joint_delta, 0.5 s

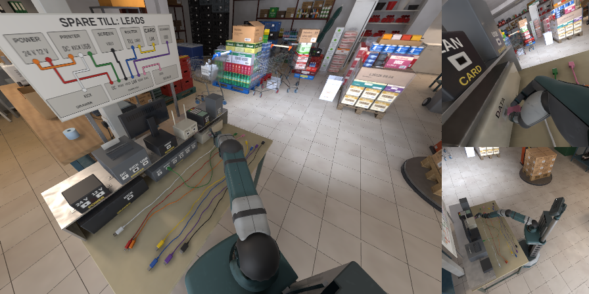R joints 19 73 57 -13 79, 871 -236 57, 81 35 -47, 33 -94 -13, 0, tips 8 37 123, 16 61 125, 6 38 70. Torso joints 657. Base. Head -28 42. Camera 12 132 766, 66 -35 -67, -47 -88 0

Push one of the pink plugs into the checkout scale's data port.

R499496484564541500t508524490i505473489m500500500 B500500501
